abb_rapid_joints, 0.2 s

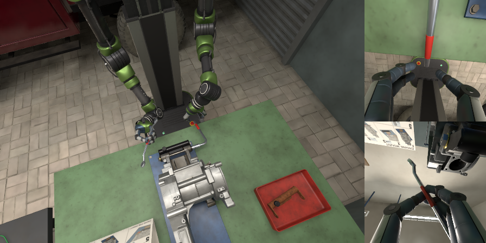R joints -23 -6 50 -127 -98 59, 465 -199 941, 88 3 48, 8 97 -22, 0, tips 0 -4 141, 12 8 145, -12 1 142. L joints -17 -10 99 38 -79 103, 375 65 818, -2 2 -100, 0 -100 -2, 39, tips 0 29 146, 12 -28 147, -12 -27 147. Torso joints 725. Base. Camera 784 -101 1682, -43 10 -90, 32 95 -5
T_ROB_R: MoveAbsJ [-23.3,-5.6,49.8,-126.6,-97.8,59.2], vmax, fine, tool0;
T_ROB_R: g_MoveTo 0.0;
T_ROB_R: Set_thumb [0.0,-3.7,140.6];
T_ROB_R: Set_index [11.5,7.9,144.5];
T_ROB_R: Set_middle [-11.5,1.4,142.4];
T_ROB_L: MoveAbsJ [-16.7,-10.3,98.5,38.0,-78.9,102.9], vmax, fine, tool0;
T_ROB_L: g_MoveTo 39.4;
T_ROB_L: Set_thumb [0.0,29.0,145.5];
T_ROB_L: Set_index [11.5,-27.7,146.8];
T_ROB_L: Set_middle [-11.5,-27.4,146.7];
Set_torso [724.9];
Set_base [0.0,0.0,0.0];

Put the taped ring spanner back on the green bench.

T_ROB_R: MoveAbsJ [-19.9,-8.2,53.7,-128.9,-91.4,63.8], vmax, fine, tool0;
T_ROB_R: Set_thumb [0.0,10.4,133.5];
T_ROB_R: Set_index [11.5,-12.9,133.5];
T_ROB_R: Set_middle [-11.5,-10.3,135.9];
T_ROB_L: g_MoveTo 39.9;
T_ROB_L: Set_thumb [0.0,28.8,145.1];
T_ROB_L: Set_index [11.5,-27.7,146.5];
T_ROB_L: Set_middle [-11.5,-27.9,146.5];
Set_base [0.1,0.0,0.0];
